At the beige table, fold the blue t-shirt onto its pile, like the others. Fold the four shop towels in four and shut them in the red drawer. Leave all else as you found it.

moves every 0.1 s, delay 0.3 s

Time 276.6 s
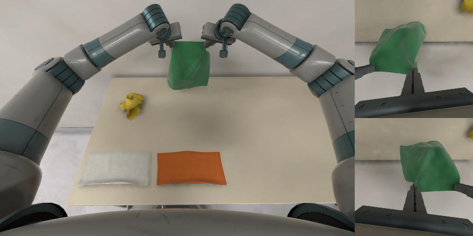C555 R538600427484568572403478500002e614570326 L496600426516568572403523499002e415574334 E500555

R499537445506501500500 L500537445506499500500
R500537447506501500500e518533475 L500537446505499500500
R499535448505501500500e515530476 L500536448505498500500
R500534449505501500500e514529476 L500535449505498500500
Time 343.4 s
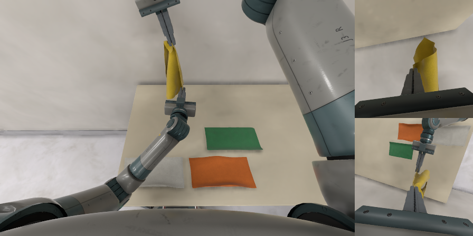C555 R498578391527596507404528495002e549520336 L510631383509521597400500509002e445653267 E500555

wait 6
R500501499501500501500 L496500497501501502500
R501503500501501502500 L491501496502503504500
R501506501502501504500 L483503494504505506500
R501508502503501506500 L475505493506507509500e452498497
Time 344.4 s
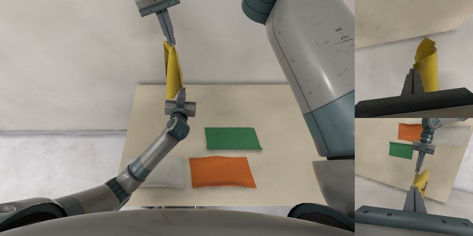C555 R498578391527596507404528495002e549520336 L510631383509521597400500509002e445653267 E500555

R501512503503500509500 L467505492507509511500e438495497
R501514503504500510500 L462505491508510514500e428490497
R501515503504501511500 L459505492508511515500
R501514503505501512500 L459504493507512516500
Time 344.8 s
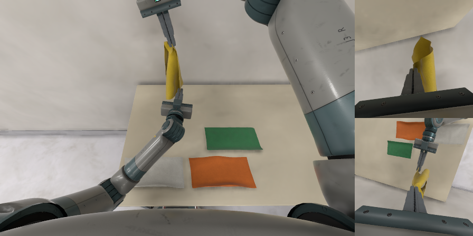C555 R498580392524597508403525496002e551521337 L506632382512519598401495513002e438653266 E500555

R502514504505502512500 L460503494506512516500
R502514504504502512500 L462502495504512516500
R502513504504502511500 L465501496503511516500
R501512503504502511500 L467500498502510516500
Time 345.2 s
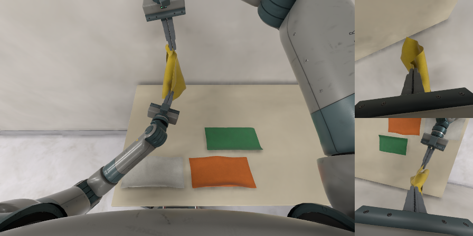C555 R498585393514598513401514497002e561524338 L494635380520513597405479523002e416650264 E500555

R502511503504502511500 L469498500500510516500
R502510503504503511500 L470497502499510516500
R502510503504503511500 L472495505497510516500
R502510503504504510500 L472493507495510517500e448443531
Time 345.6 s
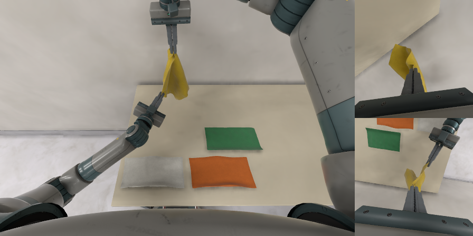C555 R499589395503599517400503500002e570528339 L483635379530514595413462533002e396641265 E500555

R502509503504504510500 L473492510493510517500e451437535
R502508503504504510500 L473490511492510517500
R502508503504504510500 L474489512491510517500
R502508502503504510500 L476488513490510518500
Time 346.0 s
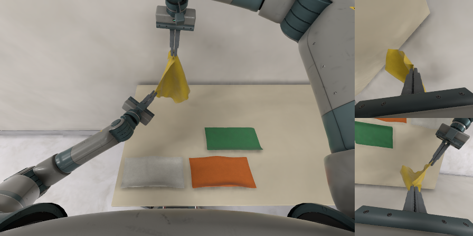C554 R499593396492597521400492503002e578533339 L474634380536521591424450542002e380628271 E500555

R502508502503505510500 L477487514489509518500
R502508502503505510500 L478486514489509518500
R501508502502505510500 L480486514489508518500
R502507503502504509500 L481485513489507518500
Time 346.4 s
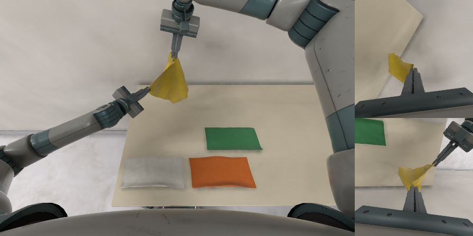C555 R499595397484595525402481507002e585537339 L466632384540535584439441554002e367609281 E500555

R501507502501504509500 L483485512489506518500
R502507502501504509500e514513497 L484484512489505518500
R501507502501504510500e514514497 L486483511490504517500
R501507501501504510500 L488482511490504517500
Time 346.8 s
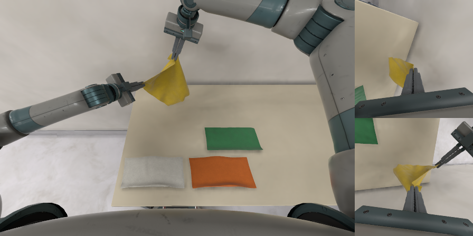C555 R499598398476593529405471511002e591541338 L459628389539552576456438565002e362590290 E500555

R501507501501504510500 L488481510490504518500
R501506501501503510500 L488480510490504518500
R501506501501503509500 L489478510490503518500
R502507501501503509500 L490476510490503518500
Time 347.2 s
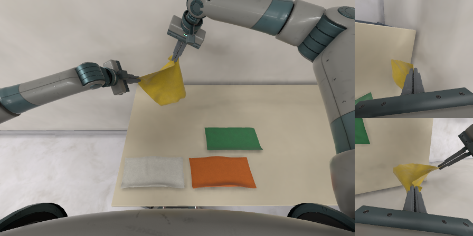C555 R500601399468590531409462515002e595545337 L454624393532566568470439573002e363578298 E500555

R501506501500503509500 L491475510490502519500
R502507501500503509500 L492474510490502519500
R501505501500503509500 L494475509491501518500
R501504500500503508500 L495477508492501515500
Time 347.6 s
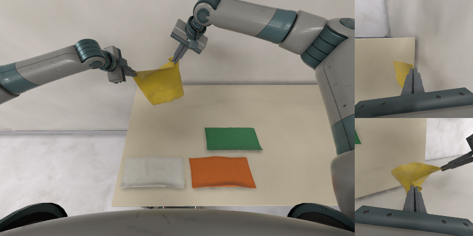C555 R499603400461586533413454517002e600550335 L450618396521578560484443580002e367568306 E500555

R501503500500502506500 L496481506494501512500
R501502499501502505500 L497486504495500509500
R500501499 L498491502497500506500
hold
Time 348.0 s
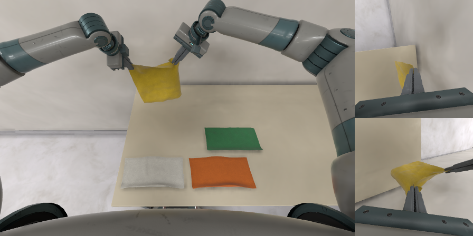C555 R499606401454582534418446520002e603555334 L448611399507586551496449586002e374559315 E500555

L500497499
R500499499500500500500
hold
hold
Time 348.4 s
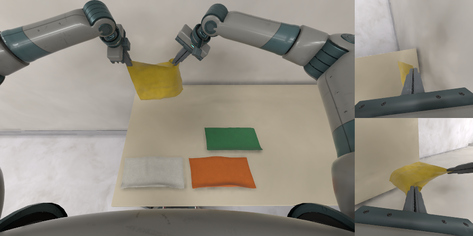C555 R499606401451580535421443521002e605557333 L447608401500588547500453588002e378556318 E500555

hold
hold
hold
hold
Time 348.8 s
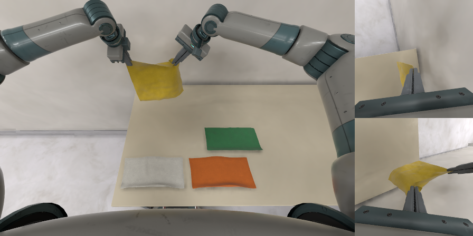C555 R499606401451580535421443521002e605557333 L447607401500588547500453588002e379555319 E500555

hold
hold
hold
hold
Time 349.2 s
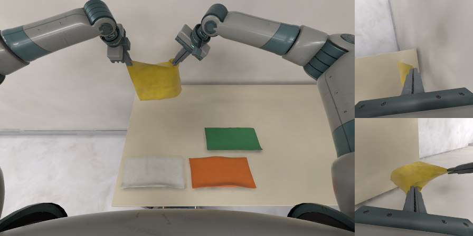C555 R499606401451580535421443521002e605557333 L447607401500588547500453588002e378555319 E500555

hold
hold
hold
hold
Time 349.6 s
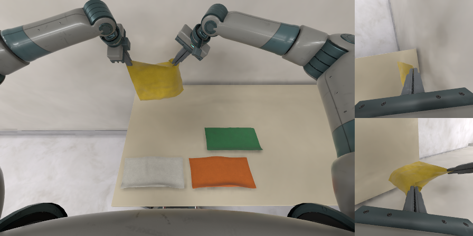C555 R499606401451580535421443521002e605557333 L447607401500588547500453588002e378555319 E500555

hold
hold
R501502500 L501503501
R502507502 L500508503499500500500
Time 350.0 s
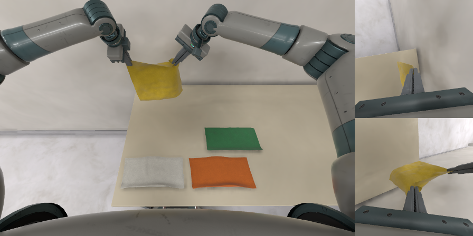C555 R499606401451580535421443521002e605557333 L447607401500588547500453588002e378555319 E500555

R503515505 L500516506498500500500
R503522507500499500500 L500522507497500500500
R503529505e496516501 L500530505e506511503
R502535501500499500500e498518499 L500536501
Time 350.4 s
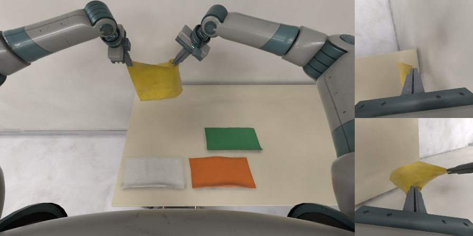C555 R500608402451580535421443521002e605557333 L446609401500588547500453588002e379556319 E500555

R502538492500498500500 L499539494502500500500
R502539484500497500500 L500540487505500500500
R501539477500496500500 L500539481506500500500
R501539473500496500500 L501538477507500500500
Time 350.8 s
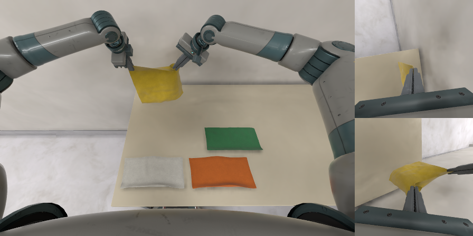C555 R500616403451580534421443521002e604561333 L446618403500590544500456590002e380558319 E500555

R501537472 L501536475506500499500
R501535470500497500500 L501536473506500500500
R500534469 L501534471505500500500
R500533467500498500500e509519491 L501533469505501500500
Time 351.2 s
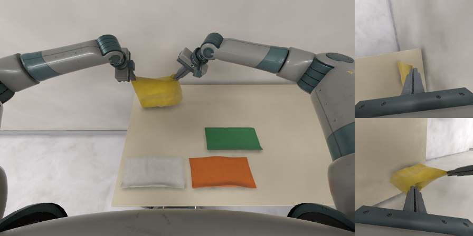C555 R500628397450580532420443518002e606568331 L446630398500587550500450587002e377565316 E500555

R501532466500498500500 L500532467505500500500
R501532465500498500500 L500532466505500500500
R500531465500497501500 L501531466505500500500
R500531465 L501531467505500500500
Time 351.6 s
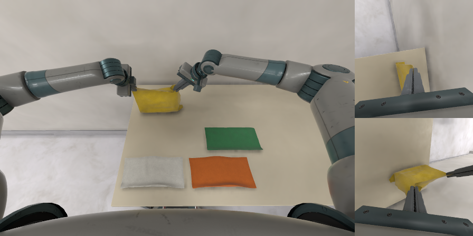C555 R500639388449580531419443516002e609574328 L446641390500584555500445584002e374573312 E500555

R501532465 L501531468505500500500
R501532466500498500500 L501531468505500500500
R501532466500498500500e505521489 L500531468505500500500
R500531466 L500530468505500500500
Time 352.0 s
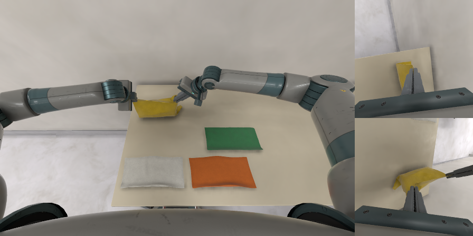C555 R501649378448580530419443514002e612581325 L446650380500581559500441581002e371580306 E500555

R500532466500498500500 L500530468505500500500
R500532466500498500500 L501530467505500500500e497522483
R501532466500498500500 L501530467505500500500
R501531465500498500500 L501530467504500500500
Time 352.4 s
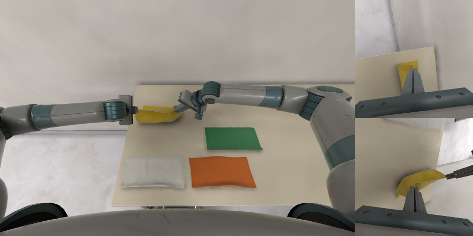C555 R501659368448580529419443512002e615588321 L446660371499578563500437578002e369588301 E500555

R501531465500498500500 L501530466504500500500
R501531465500497500500 L500530466504500500500
R500530465500497500500 L500531465505500500500
R500530464500497500500e502521485 L500530465
